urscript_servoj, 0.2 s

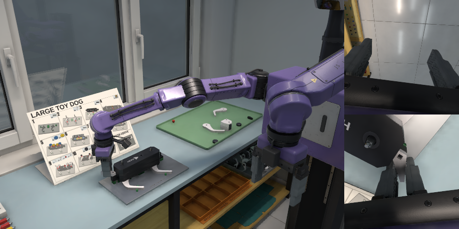R joints 97 10 -40 34 66 -83 31, 635 -469 781, -1 0 -100, 62 78 -1, 18. L joints 161 1 16 97 15 -77 39, 492 151 1017, 0 0 -100, 0 100 0, 94. Torso joints 657. Base. Camera 1026 476 1461, -54 -73 -41, -80 60 -1
servoj([1.6854, 0.1690, -0.7064, 0.6000, 1.1458, -1.4537, 0.5330]) # right
rq_move(206) # right
servoj([2.8178, 0.0171, 0.2780, 1.6958, 0.2657, -1.3461, 0.6860]) # left
rq_move(0) # left
set_torso([0.657])
set_base([0.000, 0.000, 0.0000])

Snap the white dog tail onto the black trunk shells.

servoj([1.6610, 0.1819, -0.7012, 0.5684, 1.1457, -1.4555, 0.5418]) # right
rq_move(254) # right
servoj([2.8126, 0.0149, 0.2785, 1.6896, 0.2669, -1.3487, 0.6875]) # left
